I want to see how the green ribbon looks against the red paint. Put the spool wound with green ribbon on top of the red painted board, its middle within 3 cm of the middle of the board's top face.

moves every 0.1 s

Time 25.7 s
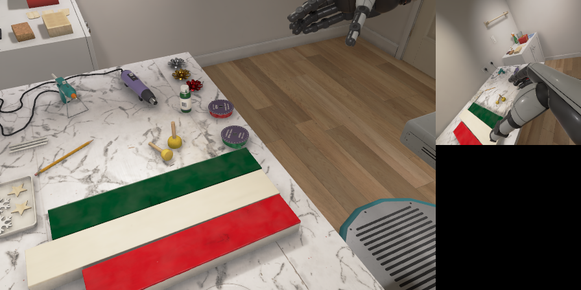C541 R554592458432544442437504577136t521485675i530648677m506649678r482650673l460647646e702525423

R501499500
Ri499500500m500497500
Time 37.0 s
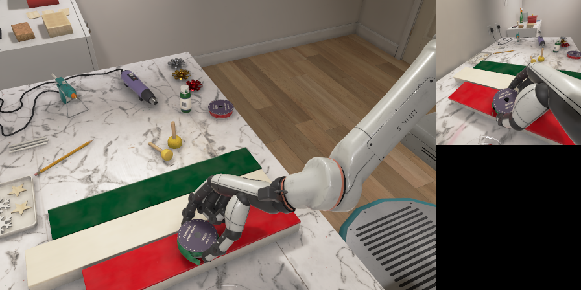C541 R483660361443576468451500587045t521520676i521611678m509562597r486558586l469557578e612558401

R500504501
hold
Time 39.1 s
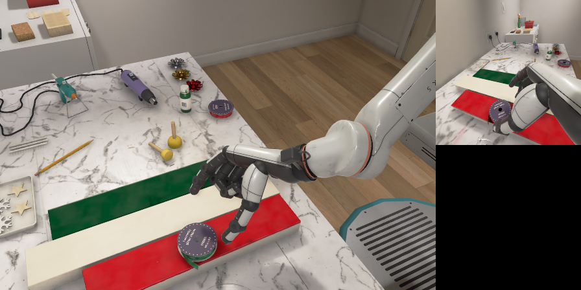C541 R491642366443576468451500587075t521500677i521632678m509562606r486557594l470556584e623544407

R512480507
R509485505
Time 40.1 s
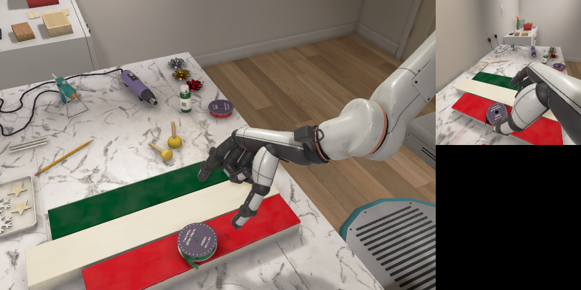C541 R494635368443576469451500587075t521500677i521632678m509562606r486557594l470556584e627539409

hold
hold
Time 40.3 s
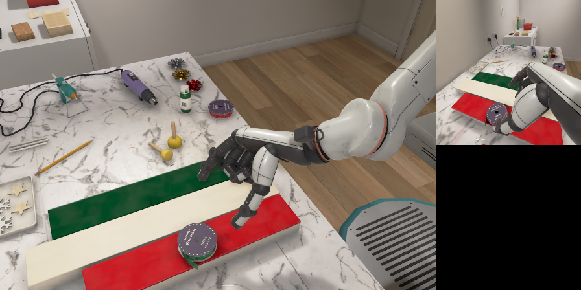C541 R494635368443576469451500587075t521500677i521632678m509562606r486557594l470556584e627539409

done
